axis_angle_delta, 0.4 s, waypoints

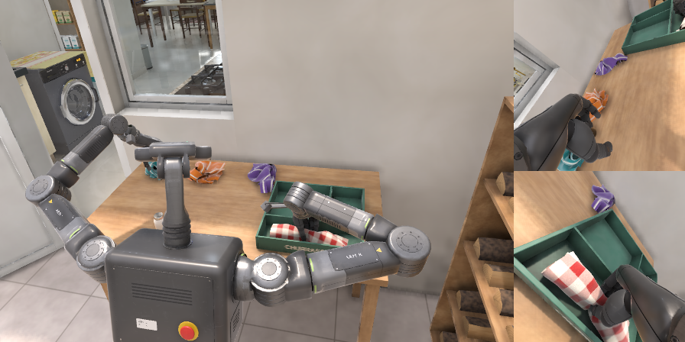R 426 -270 797, -12 -16 -98, 99 10 -14, 2, tips 15 31 124, 19 49 125, 4 48 125, -13 54 121, -27 49 109. L 592 299 932, 0 0 -100, -71 71 0, 32, tips 15 -14 124, 15 -79 125, 6 -44 74, -9 -40 66, -21 -39 59. Base. Camera -451 -347 1605, 82 21 -53, 20 -98 -6

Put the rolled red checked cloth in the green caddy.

right position: 0.4 0.1 -0.7; rotation: 0.80 0.21 -0.56 0.9; gripper: 0.0; thumb: 0.2 1.7 -0.6; index: 0.0 -1.1 -0.5; middle: 0.1 -0.4 -0.3; ring: 0.0 0.0 0.0; little: 0.0 0.0 0.0
left position: 0.0 0.0 0.0; gripper: 3.2; thumb: 0.0 0.0 0.0; index: 0.0 0.0 0.0; middle: 0.0 0.0 0.0; ring: 0.0 0.0 -0.1; little: 0.0 0.0 0.0
base: 0.0 0.0 0.0
